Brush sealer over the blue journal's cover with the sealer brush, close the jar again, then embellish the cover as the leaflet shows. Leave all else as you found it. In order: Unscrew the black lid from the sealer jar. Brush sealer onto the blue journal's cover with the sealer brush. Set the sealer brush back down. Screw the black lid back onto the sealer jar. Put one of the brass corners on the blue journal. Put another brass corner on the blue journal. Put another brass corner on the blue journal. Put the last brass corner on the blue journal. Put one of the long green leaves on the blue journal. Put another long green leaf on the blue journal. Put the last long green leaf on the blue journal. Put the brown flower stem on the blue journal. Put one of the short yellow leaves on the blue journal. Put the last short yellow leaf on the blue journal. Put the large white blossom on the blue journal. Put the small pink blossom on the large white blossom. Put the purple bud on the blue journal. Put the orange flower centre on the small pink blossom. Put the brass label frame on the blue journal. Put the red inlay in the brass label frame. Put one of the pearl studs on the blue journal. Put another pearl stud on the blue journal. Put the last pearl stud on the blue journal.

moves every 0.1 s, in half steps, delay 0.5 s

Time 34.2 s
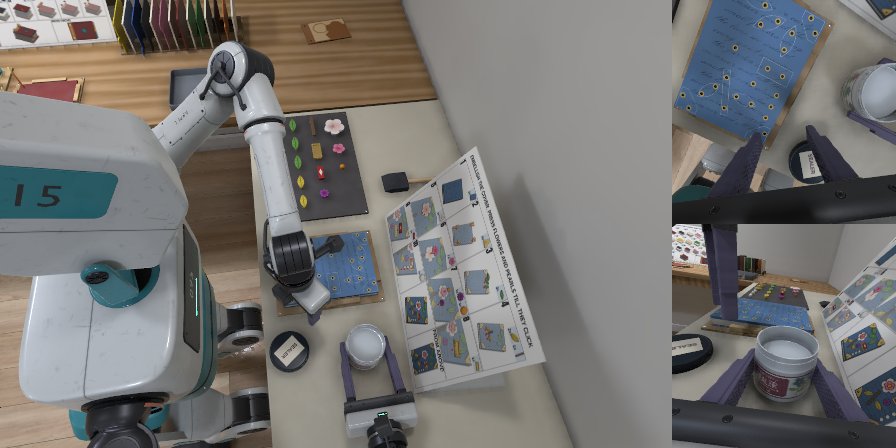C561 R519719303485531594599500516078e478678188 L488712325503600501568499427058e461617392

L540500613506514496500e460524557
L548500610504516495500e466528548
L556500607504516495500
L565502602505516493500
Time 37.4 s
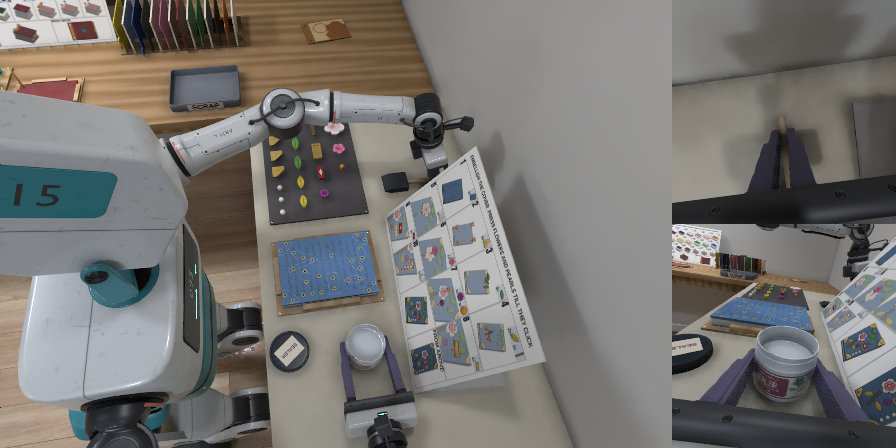C561 R519719303485531594599500516078e478678189 L570723412529596505517500401011e475657402

L462438492501512492500e439440570
L444446489500518489500e424442580
L433456479500522489500
L425458476499524487500
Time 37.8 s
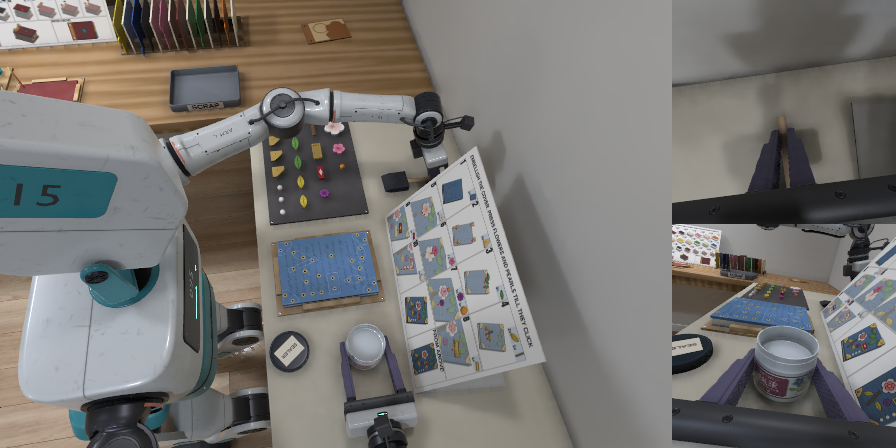C561 R519719303485531594599500516078e478678189 L569718412529596505517500401011e475654402

L418452469498528484500
L411446459497532481500
L409444448495536481500
L412446438494538480500
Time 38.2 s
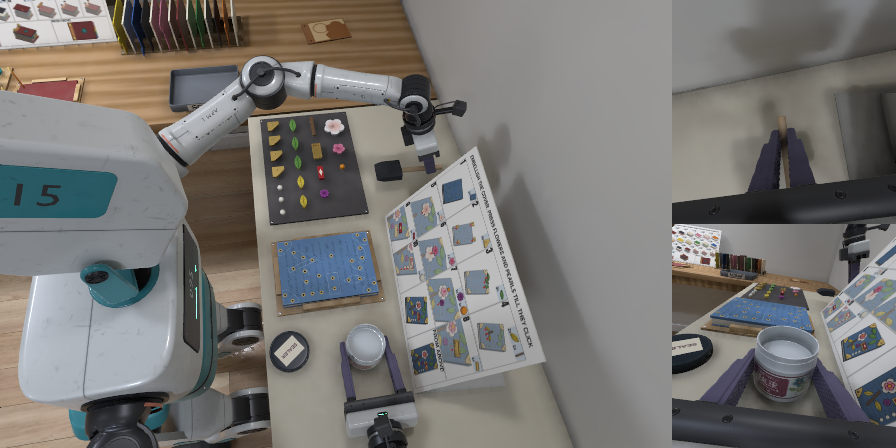C561 R519719303485531594599500516078e478678189 L560708410536593503507501400011e459642419

L419448426492540479500
L427450416491540476500e430526526
L437454405488542477500e445522517
L446458394488542477500
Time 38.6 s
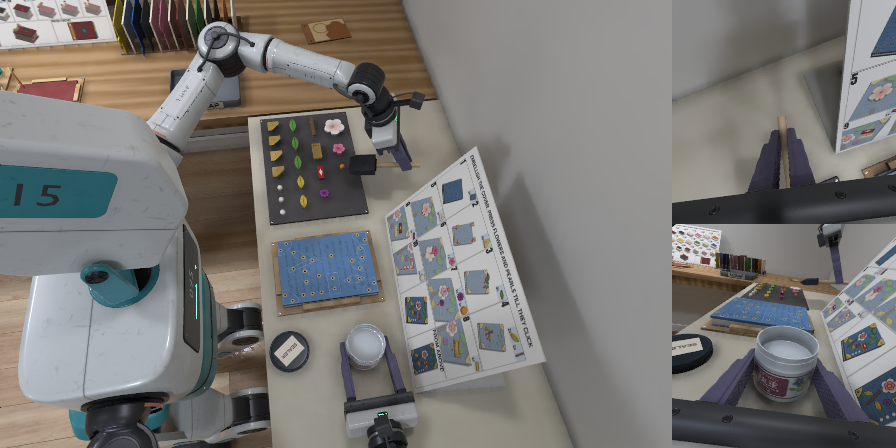C561 R519719303485531594599500516078e478678189 L539695400550586491482501402011e436641434

L457462383485540478500
L467468379483540479500
L480474376482540481500
L490478373480538480500e539492491
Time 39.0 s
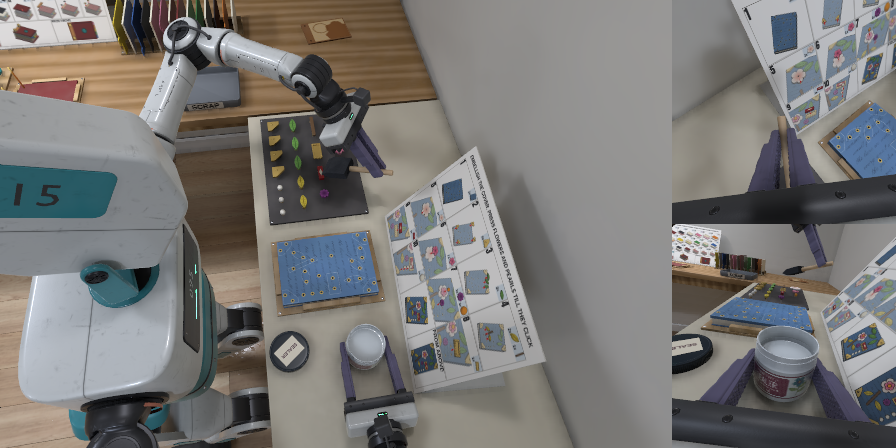C561 R519719303485531594599500516078e478678189 L525686385558577473458500409011e420647441

L498484373481534483500
L507488374480532485500
L514494373480530487500
L519496375481530489500
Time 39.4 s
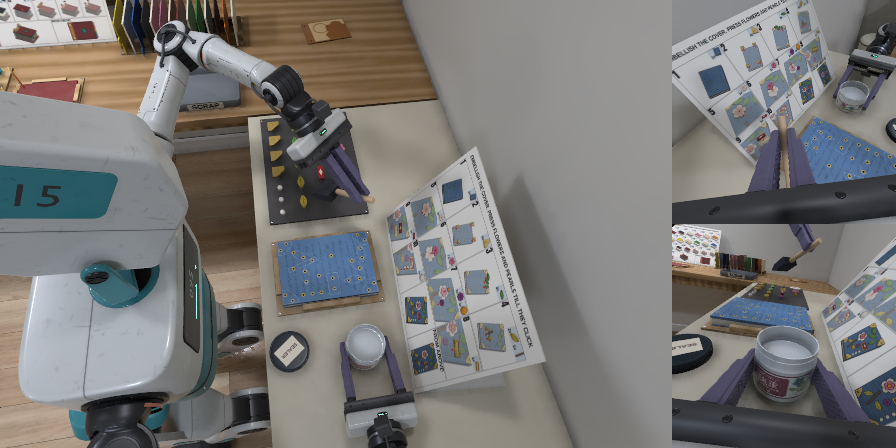C561 R519719303485531594599500516078e478678188 L515678360558563448433500426011e420649441

L520496378481528489500
L522498379480526491500e602536446
L522498379480526491500e601554437
L523498381480526491500e596570430
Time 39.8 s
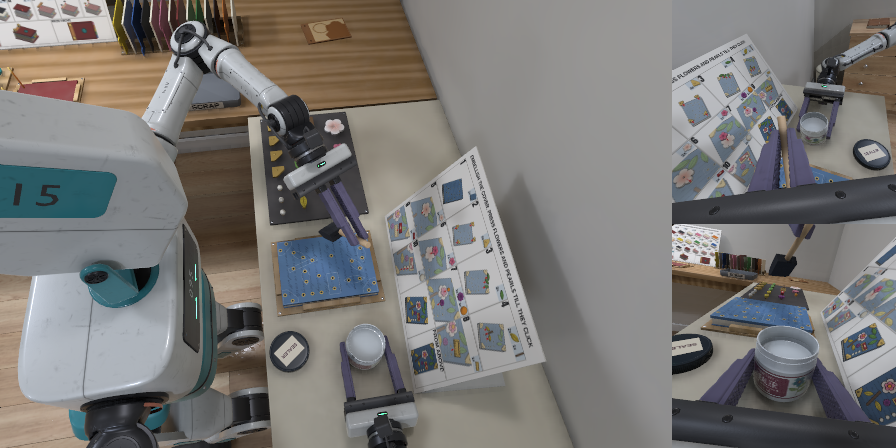C561 R519719303485531594599500516078e478678189 L515675332548548427416500445011e435648437

L521498391481524494500
L518498408482520497500
L514500432486514498500
L508500456492508499500
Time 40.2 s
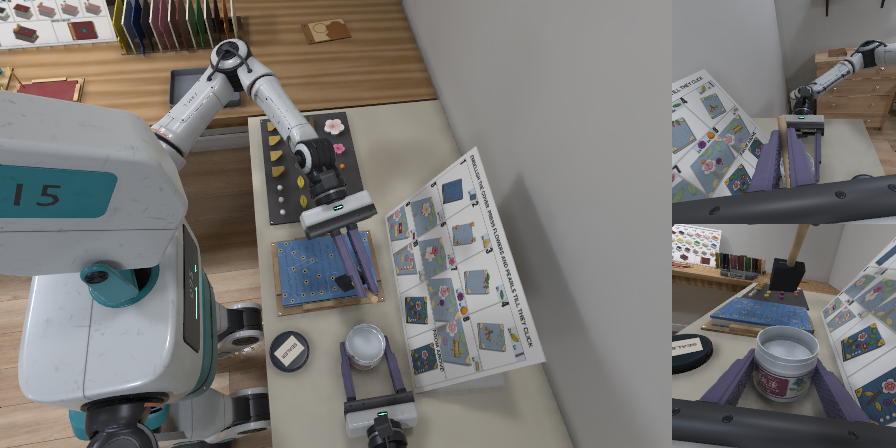C561 R519719303485531594599500516078e478678189 L519674305533535412406500465011e457655425

L504500480
hold
L502500501
hold
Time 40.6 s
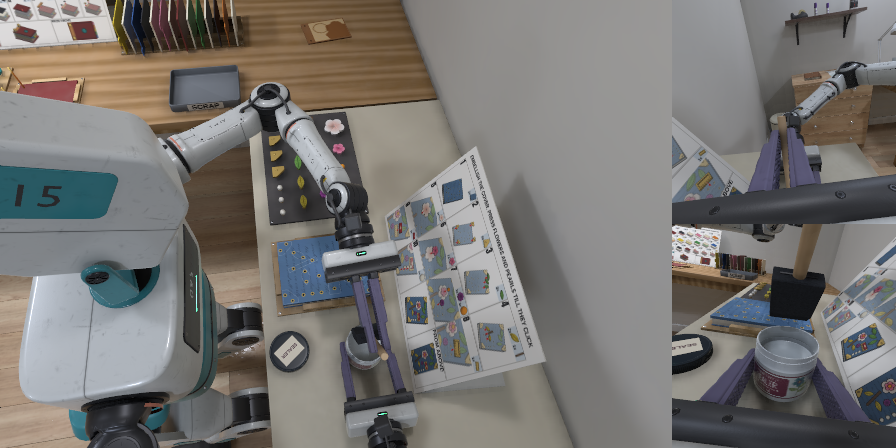C561 R519719303485531594599500516078e478678189 L522674283518522404402500482011e471670410

hold
L498520510
L496540520
L496552529
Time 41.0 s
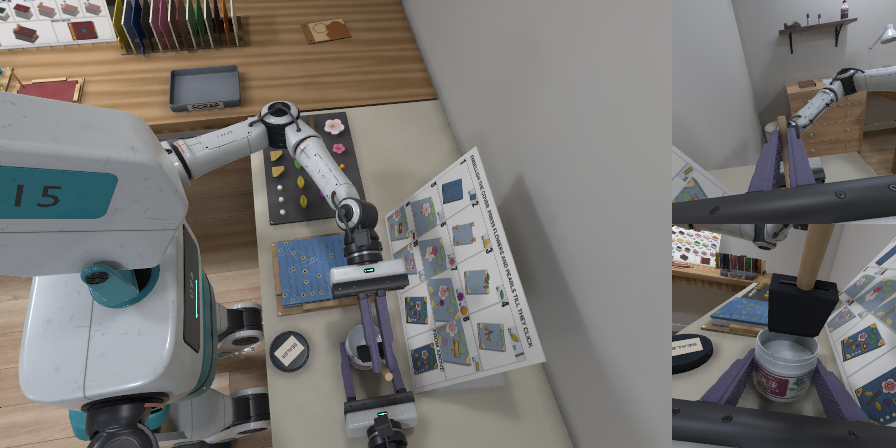C561 R519719303485531594599500516078e478678189 L523674280516519403401500484011e473671408

L496554529
L495550526
L496540520
L500522511
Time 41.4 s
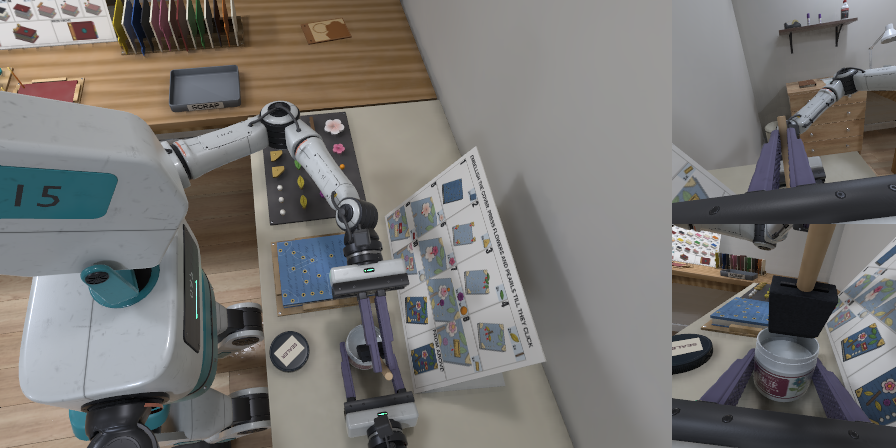C561 R519719303485531594599500516078e478678188 L522677281516520403401500483011e471674410

hold
L500500500
L499496497
L500480489
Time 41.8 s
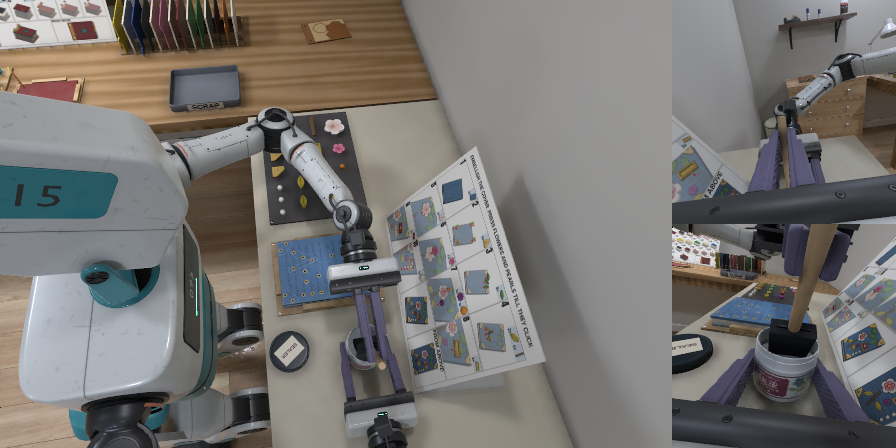C561 R519719303485531594599500516078e478678188 L522688287516519403401500484011e467683414

L503458477
L506444470
L506440470
L503444488503500499500
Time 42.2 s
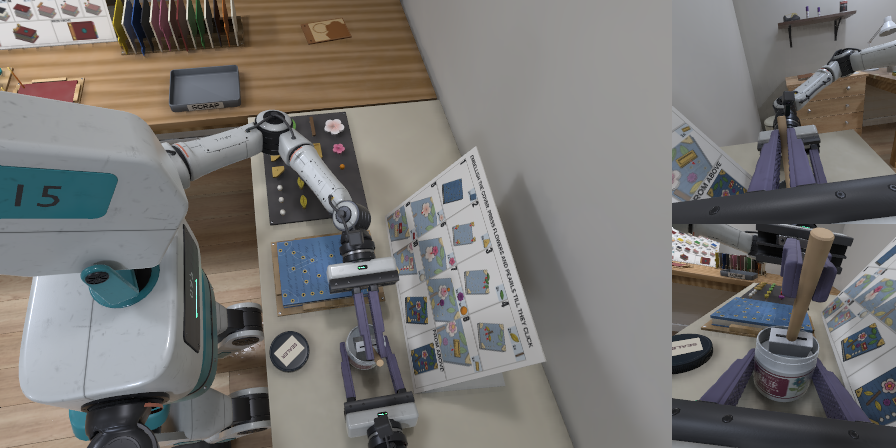C561 R519719303485531594599500516078e478678188 L522690288516519403401500484011e467683414

L500456515504500500500
L498486565508500501500e471474542
L491516607512500503500e447492566
L488530628516502503500
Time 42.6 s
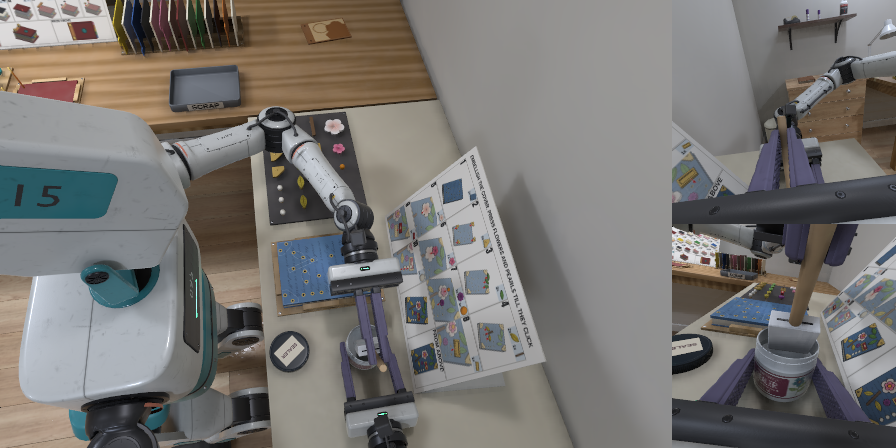C561 R519719303485531594599500516078e478678189 L522680283516520403401500484011e471675410

L487532630516502503500
L487532630516502503500
L489532630518502503500
L490532629518502503500
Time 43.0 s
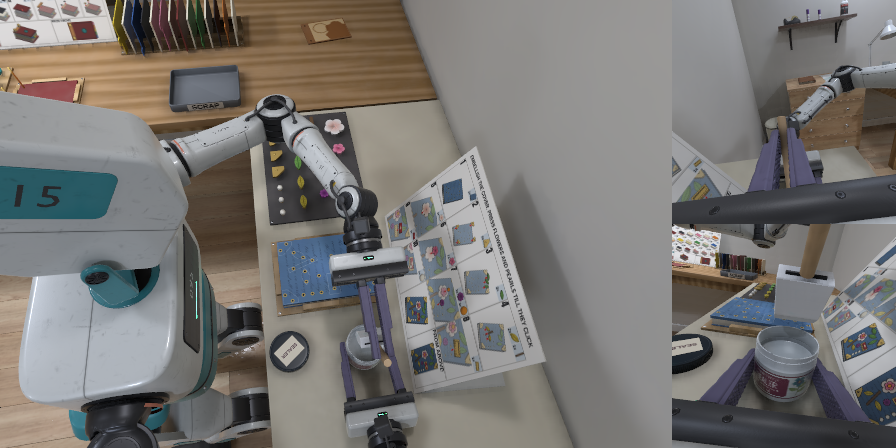C561 R519719303485531594599500516078e478678188 L522674291516525404401500483011e466669418

L489534622515500505500e444494534
L491540596512500503500
L494548565510502502500
L500556524
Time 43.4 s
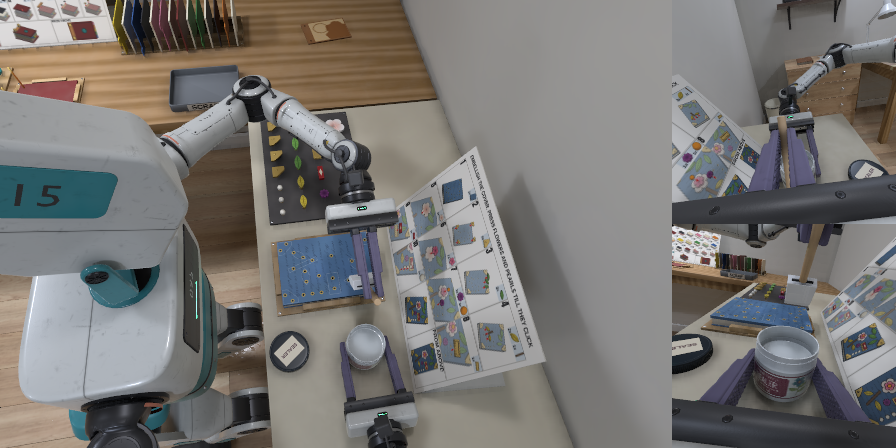C561 R519719303485531594599500516078e478678188 L520681323515538409401501484011e451670430

L505554489
L508534451
L513512425
L516500413
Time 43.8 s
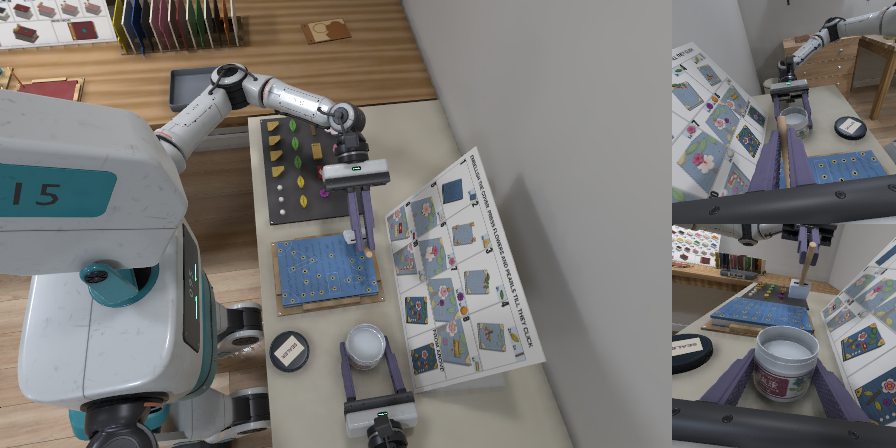C561 R519719303485531594599500516078e478677189 L518688343515545412401500484011e442671436

L517500411e548490471
L514500412
L514498412
L515494415
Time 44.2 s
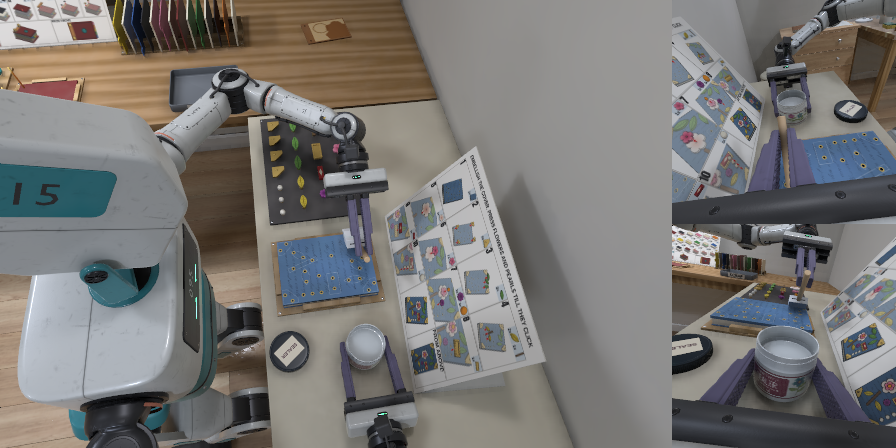C561 R519719303485531594599500516078e478677189 L519697335513547413401500485011e447673433

L512486427
L503468473
L491456526
L479466578
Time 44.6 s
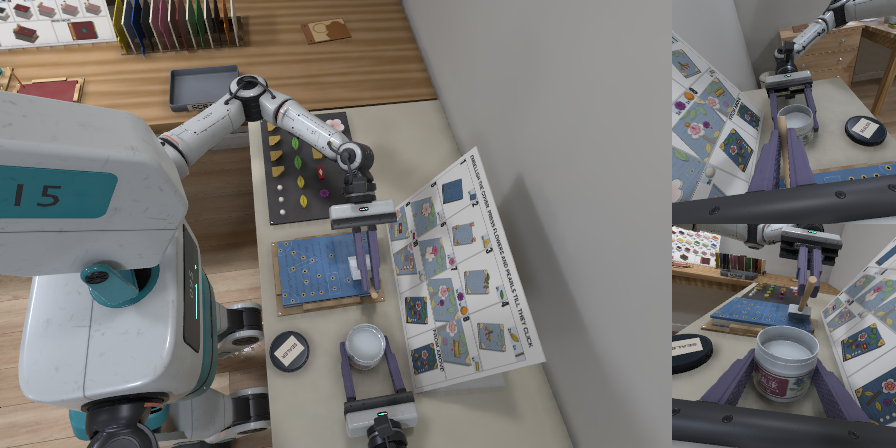C561 R519719303485531594599500516078e478678189 L522697318514547413401500485011e458671425

L469490611500500500500
L464500624e417508560
L465502622e419504550
L470512600
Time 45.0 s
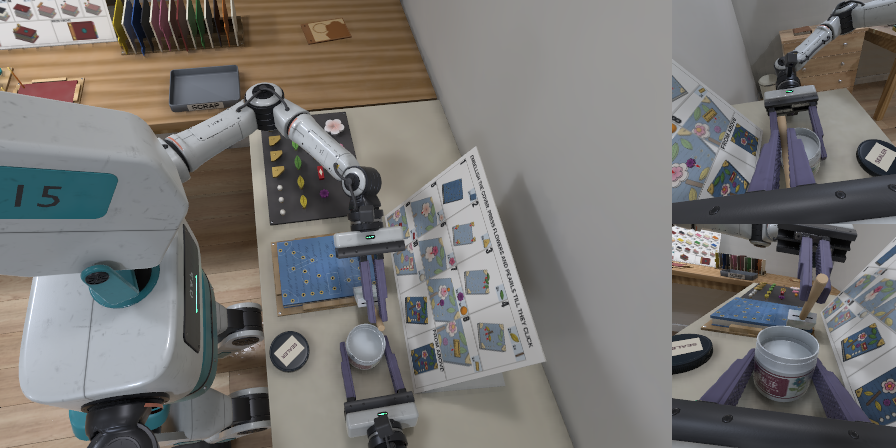C561 R519719303485530594599500516078e478678189 L524692308514547413401500484011e462668422

L478526571
L490536522
L504536476
L511524439
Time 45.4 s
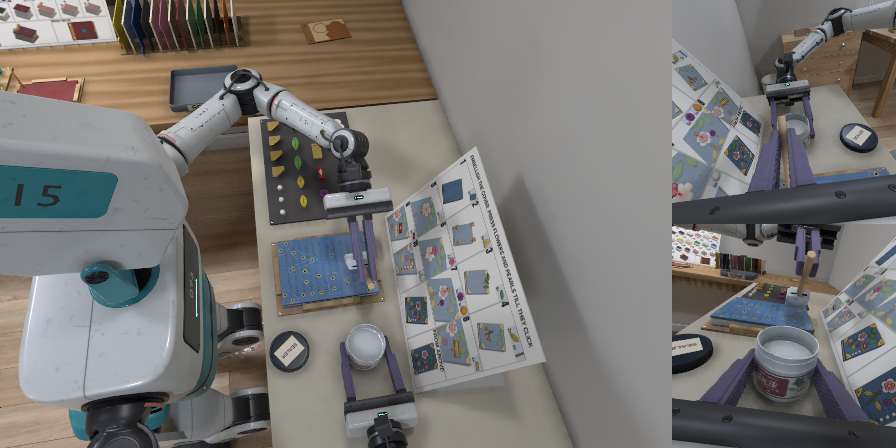C561 R519719303485531594599500516078e478677189 L517689332515547413401500483011e444669435

L515508421
L514500412
L514500412e553490468
L516500413
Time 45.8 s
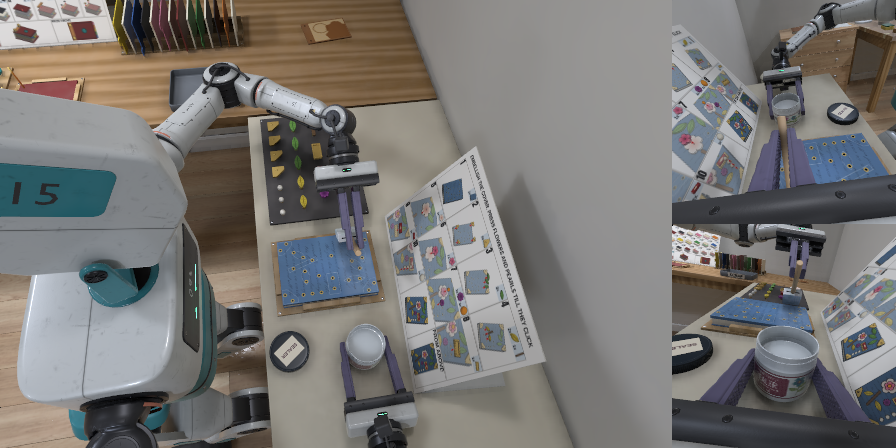C561 R519719303485531594599500516078e478677189 L514696341514547413401500484011e440672437

L515498415
L514488423
L511472435
L508446451494498499500
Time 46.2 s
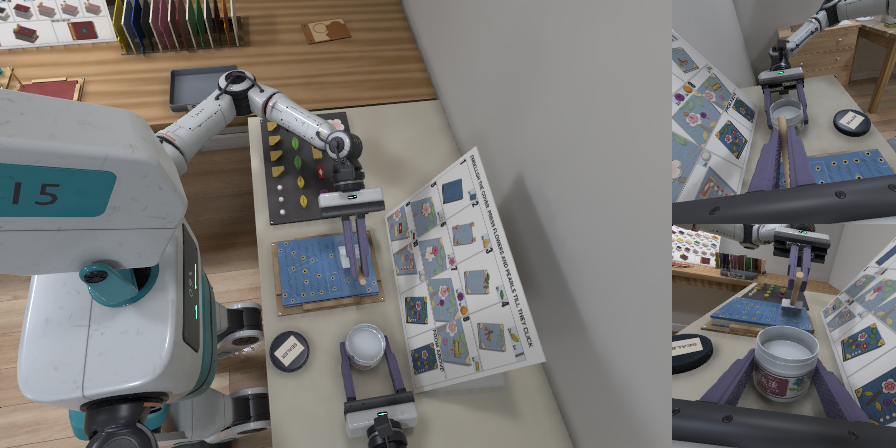C561 R519719303485531594599500516078e478678189 L517697325514548413401500484011e451672430

L506424461490498498500
L506410450484500497500
L509412430476500496500e531488463
L510436417472500494500
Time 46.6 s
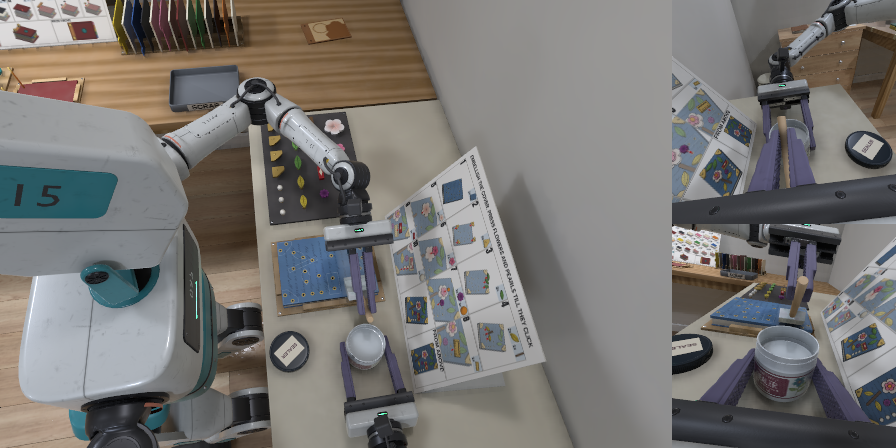C561 R519719303485531594599500516078e478678189 L520694306514547413401500484011e462669422

L510464417472500494500
L509488434476500496500
L508500457484498497500
L502502481
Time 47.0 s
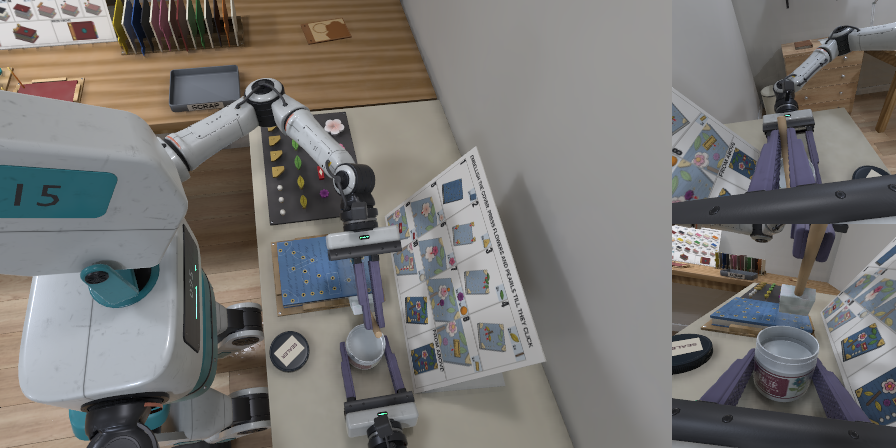C561 R519719303485531594599500516078e478678189 L521676294515536408401500484011e468664415

L498502495498500499500
L500500500
hold
hold
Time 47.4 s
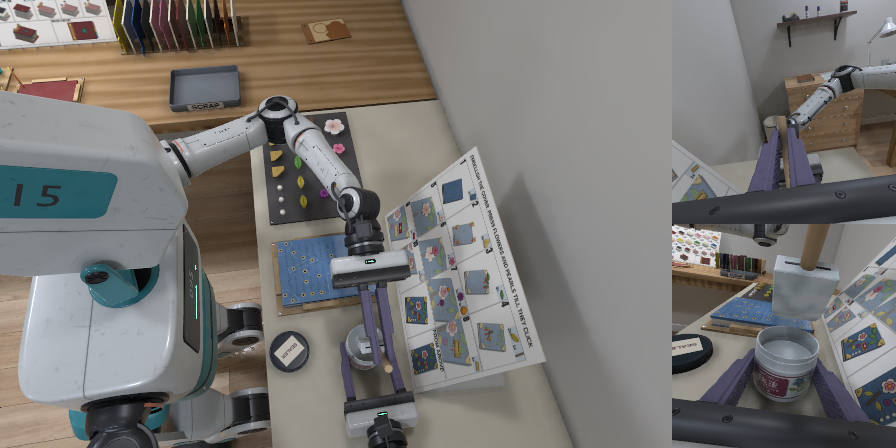C561 R519719303485531594599500516078e478678189 L523672280516521404401500484011e473671407

L499516508
L497534516
L497544523
L496546524
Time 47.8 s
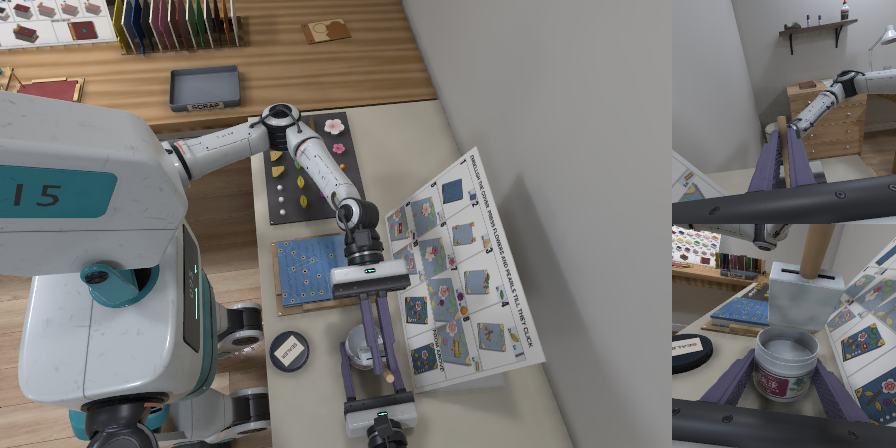C561 R519719303485531594599500516078e478678189 L523672278516519403401500484011e473672407

L495548526
L494546524
L498540521
L498530514
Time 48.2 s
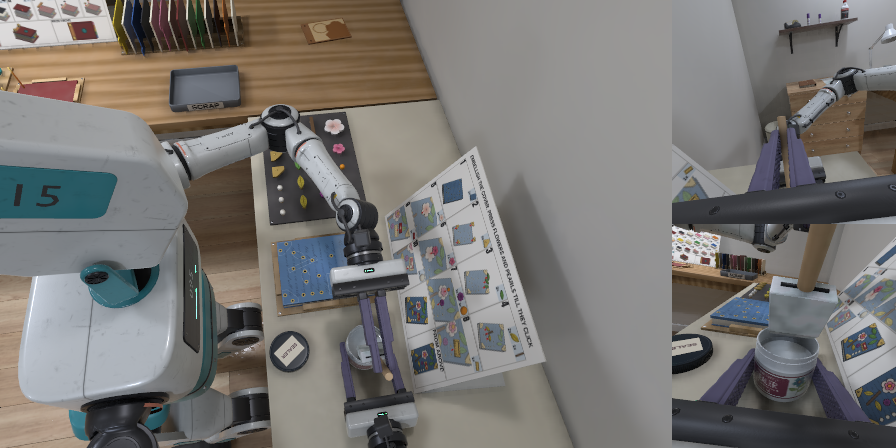C561 R519719303485531594599500516078e478678189 L523677281516519403401500484011e471676409

L499516508
hold
hold
L501496498
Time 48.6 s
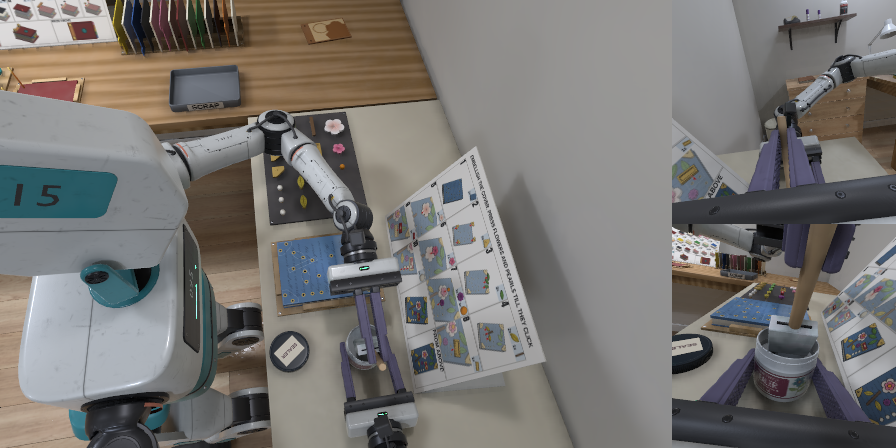C561 R519719303485531594599500516078e478678189 L522687286516519403401500484011e467684413

L503478488
L505458478
L506444470
L504438471
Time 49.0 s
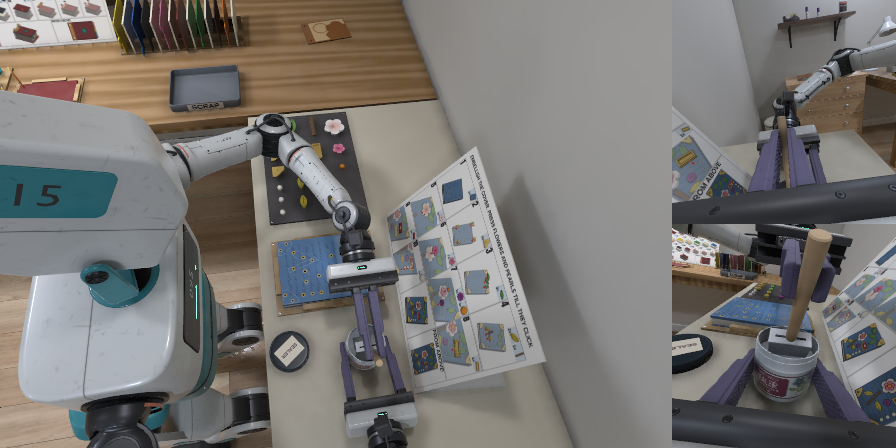C561 R519719303485531594599500516078e478678189 L521690288516519403401500484011e466685413

L497444488502500501500
L489458515506500501500
L477488564510500502500e464466552
L464516604512500503500
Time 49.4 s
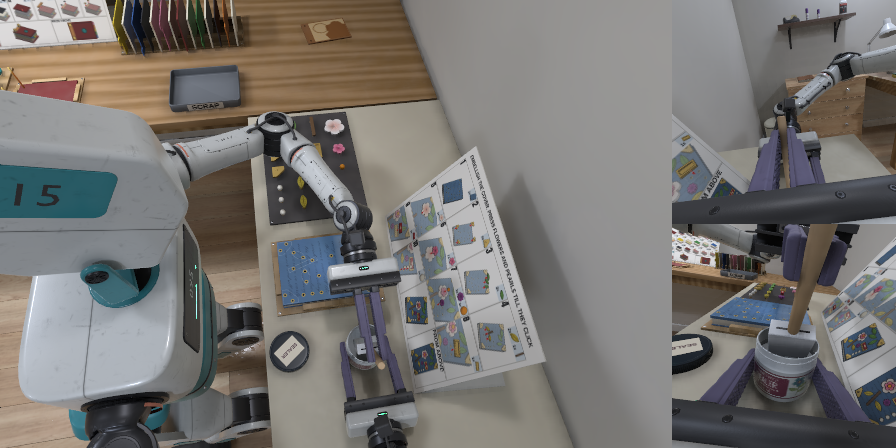C561 R519719303485531594599500516078e478678189 L522682283516519403401500484011e470680410

L457530623514502502500
L455534624516502503500
L455532624518502503500
L457532625518502503500
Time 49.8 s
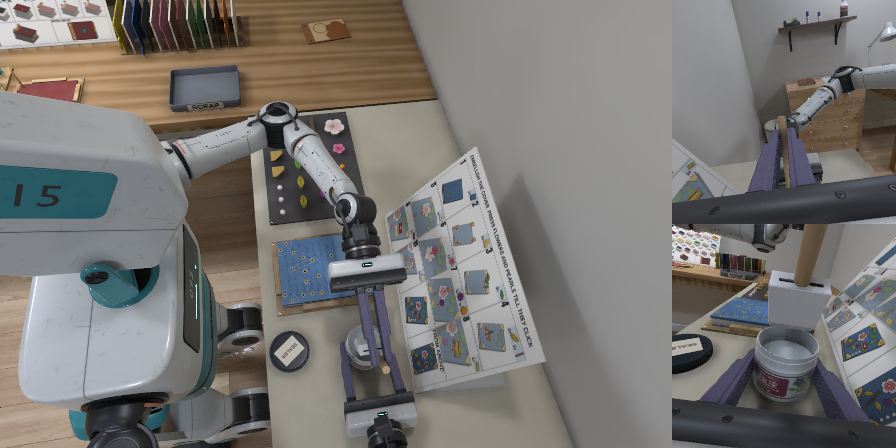C561 R519719303485531594599500516078e478678189 L521673285516523404401500484011e468670414

L457534623516502503500
L459534615516502503500e413492541
L467540590514502504500
L478548560509502504500
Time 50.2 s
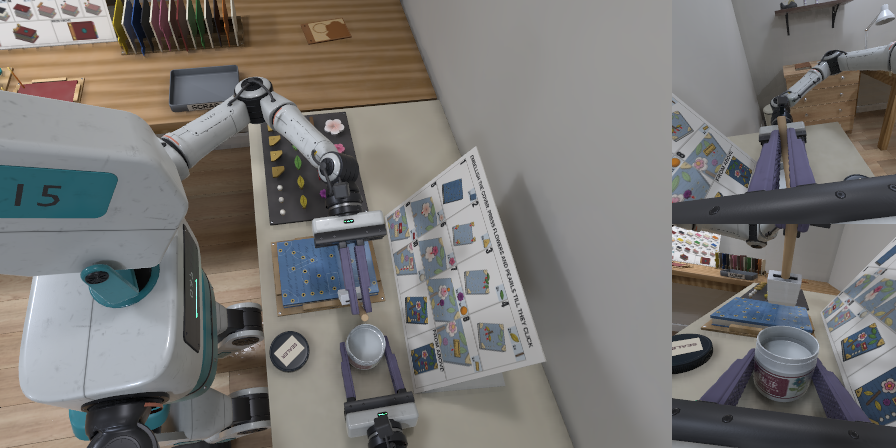C561 R519719303485531594599500516078e478678188 L511680315516535408401500483011e450671431

L491554520
L500550485
L508532447
L514512423
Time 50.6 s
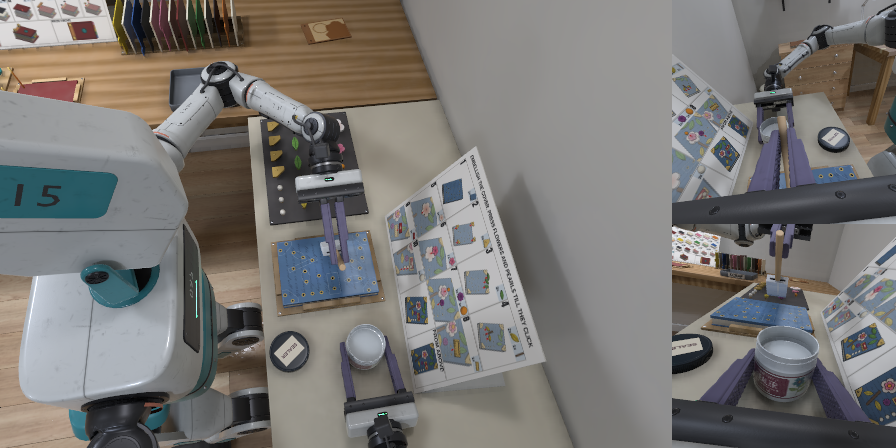C561 R519719303485531594599500516078e478678188 L503686337516544412401501483011e432670440

L516502413
L514500412
L514500412e565488465
L516498413
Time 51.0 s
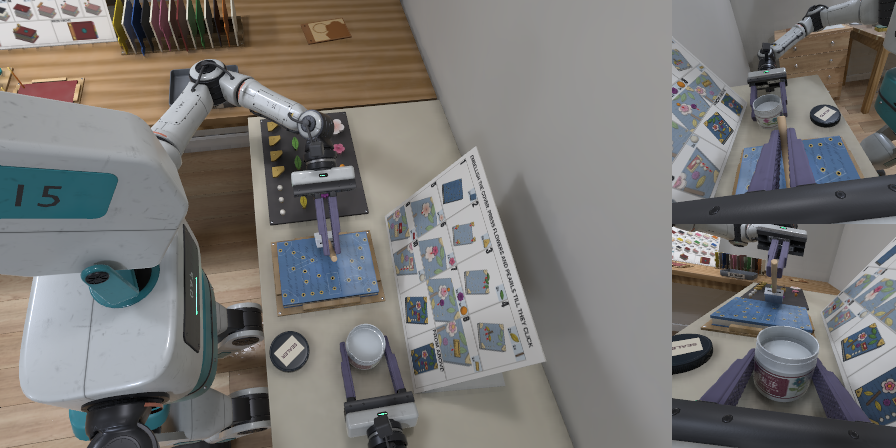C561 R519719303485531594599500516078e478678188 L502697339514547413401499484011e433673440

L514492417
L510482432
L502466481
L490458537
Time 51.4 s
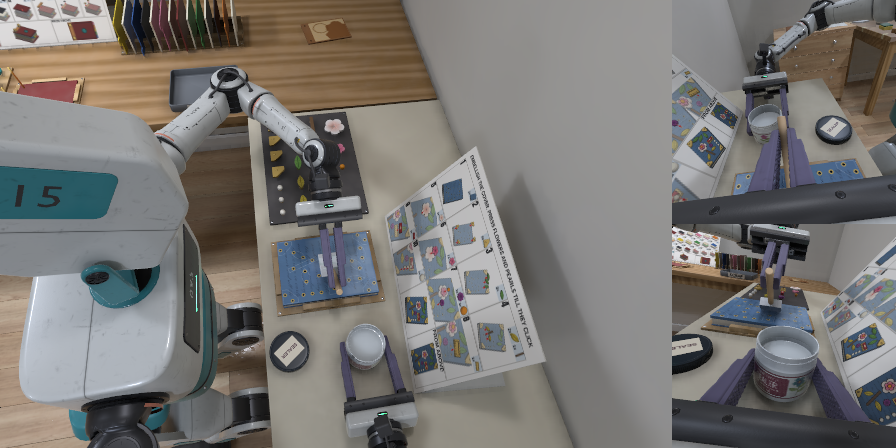C561 R519719303485531594599500516078e478678189 L505697320514547413401499484011e448672433

L476472586
L468492615
L465500626500502500500
L464504619e398502543
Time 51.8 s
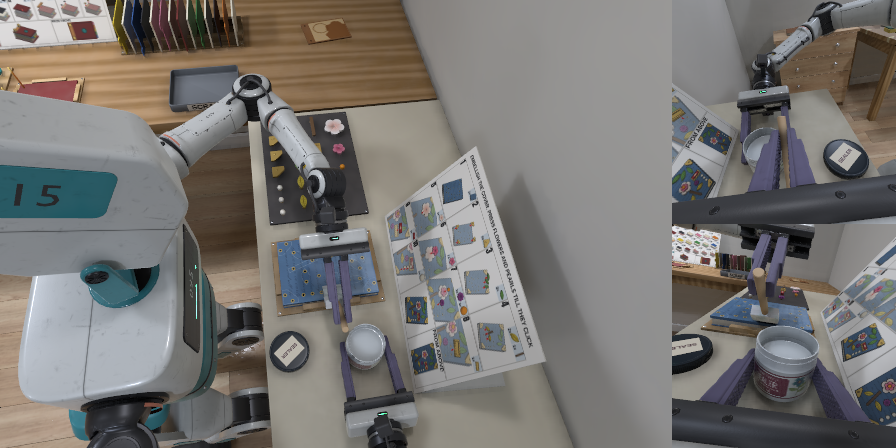C561 R519719303485531594599500516078e478678189 L507695304514547413401499484011e457668426

L471516592
L483530560
L495536511
L505532463
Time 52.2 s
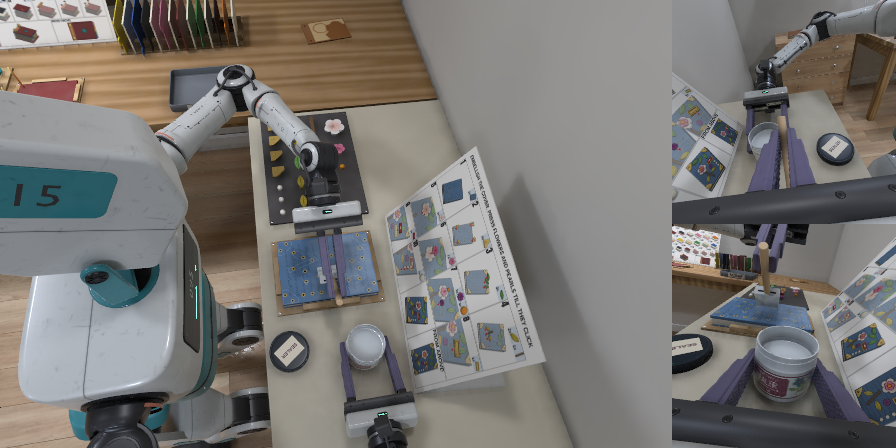C561 R519719303485531594599500516078e478678188 L502690324515547413401500483011e438670438

L511520430
L515506419
L516500413
L515500411
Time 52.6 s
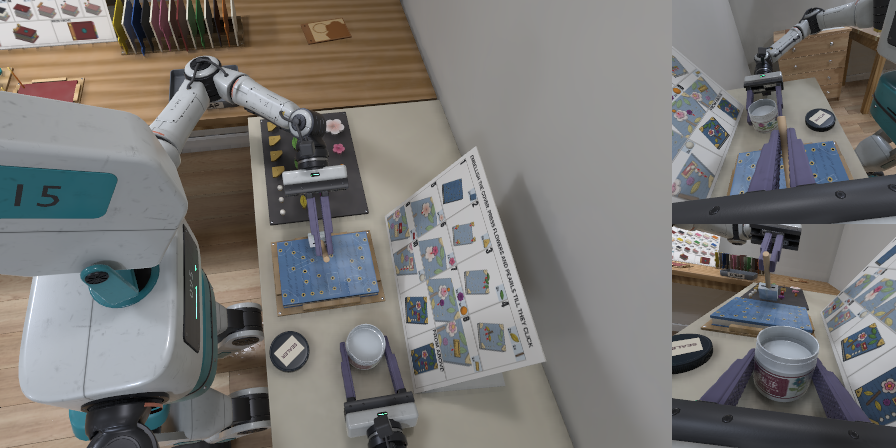C561 R519719303485531594599500516078e478678188 L498694341515547413401500483011e427671442

L514498412
L515496415e568482458
L513482429
L511462444
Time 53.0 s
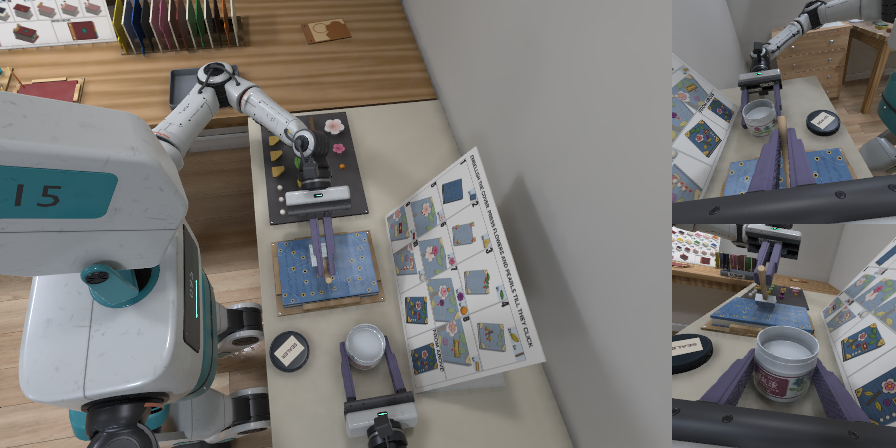C561 R519719303485531594599500516078e478678189 L500697323514548413401500484011e440672437

L518438458492498499500
L528420460488500497500
L544412449482500497500
L555420434476500496500
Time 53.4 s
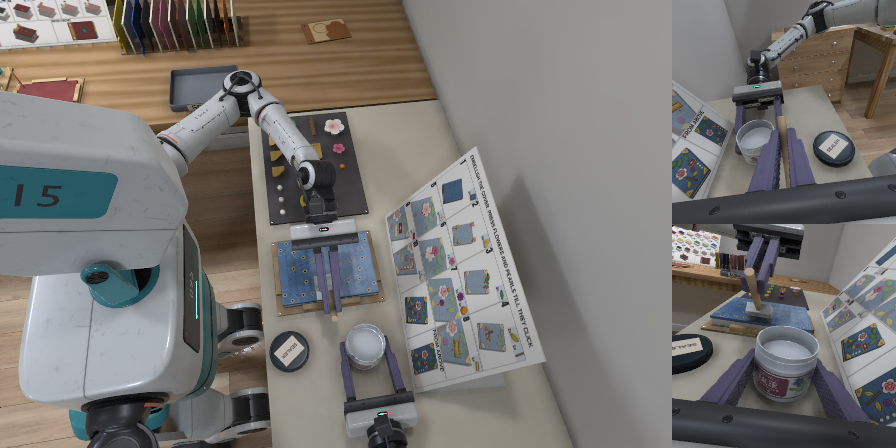C561 R519719303485531594599500516078e478678189 L503697307513548413401500484011e455669428

L559446430472500494500
L557472433474498495500
L546490448477498497500
L532500466484498497500
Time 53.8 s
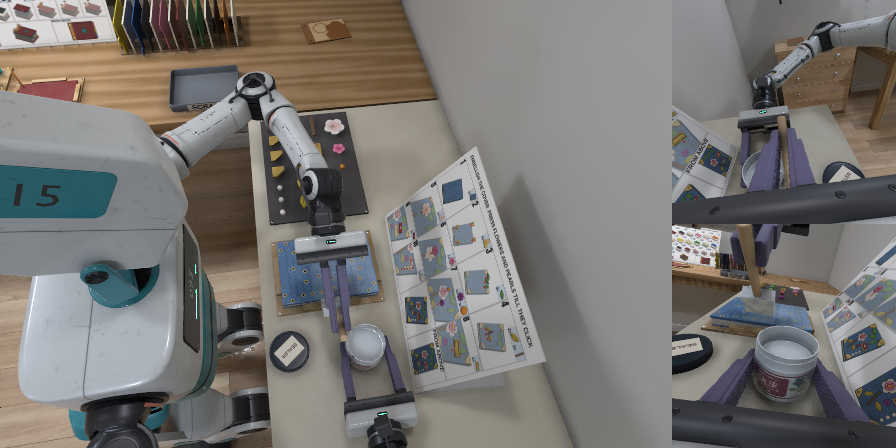C561 R519719303485531594599500516078e478678189 L508682297514542410401500484011e463665420

L518504484
hold
hold
hold
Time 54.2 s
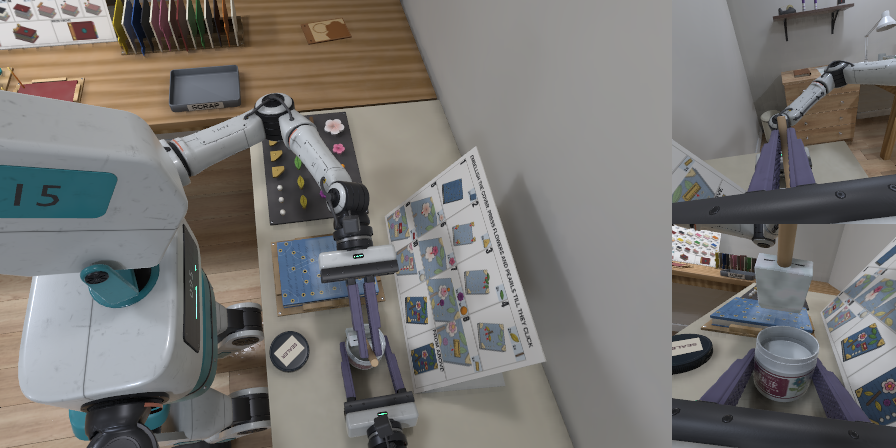C561 R519719303485531594599500516078e478678189 L520672282515524404401500485011e473673408

L497516507
L497534516
L497544523
L495546526
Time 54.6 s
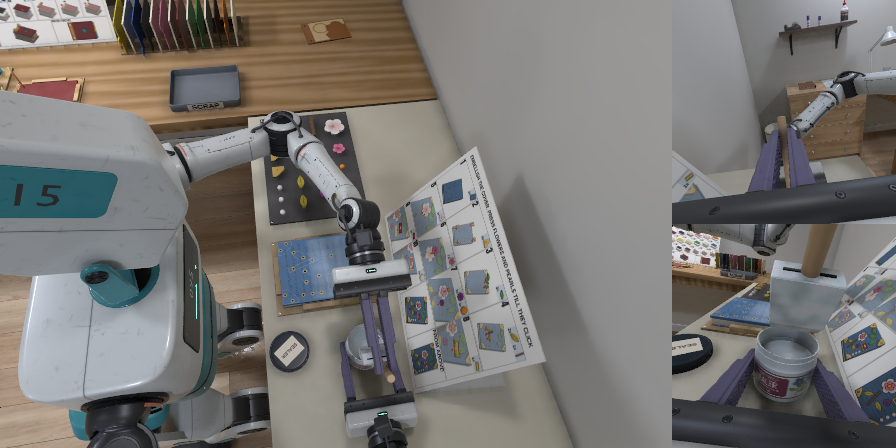C561 R519719303485531594599500516078e478678189 L523672278516519403401500484011e474676406

L495548526
L496546524e479530517
L496540520e483522514
L498530514
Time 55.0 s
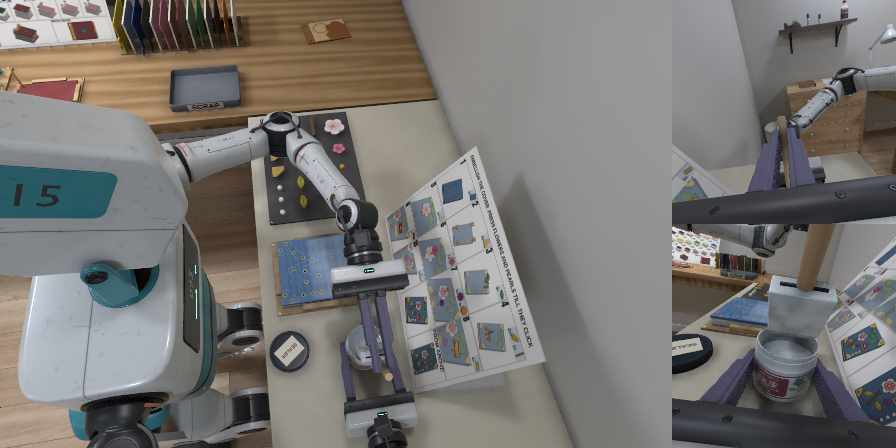C561 R519719303485531594599500516078e478678189 L523678281516519403401500484011e471680408

L499516508
hold
hold
hold
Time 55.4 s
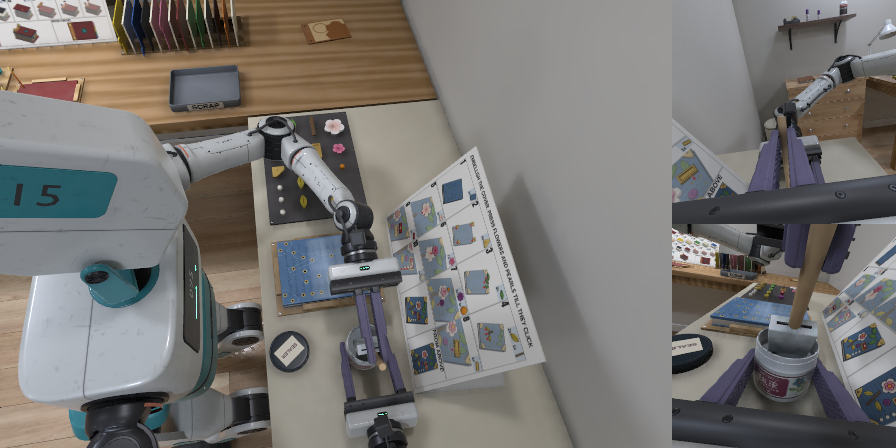C561 R519719303485531594599500516078e478678189 L522687286516519403401500484011e467687412

hold
hold
hold
L501496498
